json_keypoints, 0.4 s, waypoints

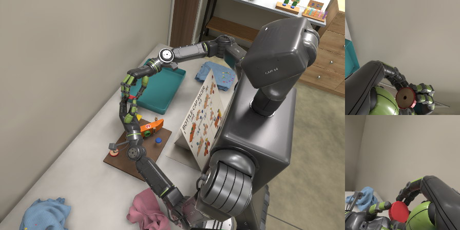R 469 -72 298, 0 70 -71, 58 58 58, 33, tips 16 22 124, 25 70 125, 6 71 125, -9 40 58, -21 40 53. L 471 -59 284, 10 -61 78, -82 40 41, 36, tips 14 -19 125, 24 -70 126, 7 -72 125, -10 -43 56, -22 -42 51. Base. Camera 132 454 963, 17 -60 -78, -91 -40 11
{"right": {"points": [468.0, -156.0, 383.0, 453.2, -87.1, 282.3, 483.9, -56.2, 313.1], "thumb": [15.6, 22.2, 124.1], "index": [24.9, 69.9, 125.3], "middle": [5.8, 71.4, 124.9], "ring": [-9.4, 40.0, 58.1], "little": [-21.0, 39.9, 52.7]}, "left": {"points": [458.7, 14.8, 189.6, 447.6, -47.4, 295.5, 493.9, -69.9, 272.1], "thumb": [13.7, -19.3, 124.6], "index": [23.8, -70.0, 125.6], "middle": [7.0, -71.5, 125.4], "ring": [-10.3, -43.2, 55.9], "little": [-22.1, -41.5, 51.0]}, "base": [0.0, 0.0, 0.000]}

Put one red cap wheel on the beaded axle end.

{"right": {"points": [467.9, -155.8, 383.1, 457.2, -82.7, 286.6, 479.5, -60.2, 309.0], "thumb": [18.5, 55.7, 112.1], "index": [22.1, 52.0, 119.5], "middle": [5.9, 55.1, 119.5], "ring": [-9.9, 41.4, 56.7], "little": [-21.1, 40.8, 51.3]}, "left": {"points": [458.8, 14.8, 189.8, 439.7, -43.5, 299.7, 501.8, -73.8, 268.2], "thumb": [14.6, -11.0, 124.5], "index": [23.8, -82.0, 125.5], "middle": [6.5, -82.1, 125.3], "ring": [-10.3, -41.2, 58.9], "little": [-21.6, -40.5, 54.5]}}
